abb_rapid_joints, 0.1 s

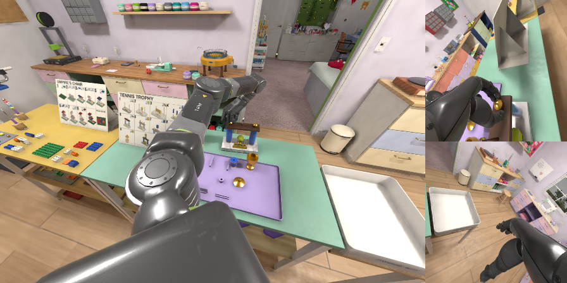R joints 97 50 -63 113 -107 100 -123, 458 -208 381, 0 0 -100, 100 0 0, 96, tips 15 -12 123, 21 106 124, 4 106 125, -13 107 122, -28 104 102. L joints 94 59 -108 43 88 -115 156, 376 626 164, 0 -1 -100, 100 -8 0, 28, tips 15 -25 124, 23 -69 125, 6 -68 125, -10 -40 66, -21 -39 59. Torso joints 339. Base. Head 66 42. Camera 33 78 617, 29 67 -68, 91 -41 -1
T_ROB_R: MoveAbsJ [96.7,50.4,-62.6,113.2,-106.9,99.6,-123.4], vmax, fine, tool0;
T_ROB_R: g_MoveTo 96.0;
T_ROB_R: Set_thumb [15.0,-12.0,123.1];
T_ROB_R: Set_index [21.1,105.6,124.2];
T_ROB_R: Set_middle [4.0,106.3,125.3];
T_ROB_R: Set_ring [-12.5,106.7,121.6];
T_ROB_R: Set_little [-28.1,104.4,102.2];
T_ROB_L: MoveAbsJ [94.0,59.1,-108.0,42.9,88.4,-115.3,156.0], vmax, fine, tool0;
T_ROB_L: g_MoveTo 27.8;
T_ROB_L: Set_thumb [14.8,-25.4,124.1];
T_ROB_L: Set_index [23.4,-68.5,125.0];
T_ROB_L: Set_middle [6.1,-67.8,125.4];
T_ROB_L: Set_ring [-10.2,-40.2,65.6];
T_ROB_L: Set_little [-21.4,-38.8,59.3];
Set_torso [338.9];
Set_base [0.0,0.0,0.0];
Set_head [65.7,42.3];

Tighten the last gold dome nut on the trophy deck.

T_ROB_R: MoveAbsJ [96.7,50.5,-62.5,113.2,-106.8,99.6,-123.4], vmax, fine, tool0;
T_ROB_R: Set_thumb [14.9,-12.0,123.1];
T_ROB_L: MoveAbsJ [94.7,53.1,-119.1,27.5,103.4,-115.7,161.8], vmax, fine, tool0;
T_ROB_L: g_MoveTo 27.6;
T_ROB_L: Set_thumb [14.6,-25.2,124.1];
T_ROB_L: Set_index [23.4,-68.6,125.0];
T_ROB_L: Set_ring [-10.3,-40.2,65.5];
T_ROB_L: Set_little [-20.7,-39.3,58.7];
Set_base [-0.1,0.0,0.0];
